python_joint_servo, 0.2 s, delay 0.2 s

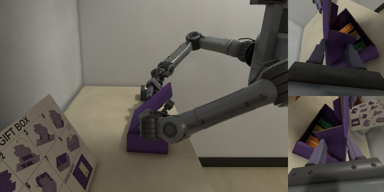R joints 102 50 -131 100 9 30 -150, 554 -99 139, 19 92 -35, 67 14 73, 49. L joints 101 41 -136 78 23 57 -144, 583 135 139, -6 -93 -36, -61 31 -72, 49. Torso joints 298. Base. Camera 656 909 510, -5 -94 -33, -100 5 3
right.servo_j([1.786, 0.880, -2.279, 1.738, 0.163, 0.525, -2.621])
right.gripper.move(0.049)
left.servo_j([1.757, 0.719, -2.375, 1.356, 0.394, 0.987, -2.511])
left.gripper.move(0.049)
torso.move(0.298)
base.move(0.000, 0.000, 0.000)

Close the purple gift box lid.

right.servo_j([1.784, 0.881, -2.286, 1.749, 0.170, 0.508, -2.646])
left.servo_j([1.756, 0.727, -2.378, 1.370, 0.392, 0.971, -2.546])
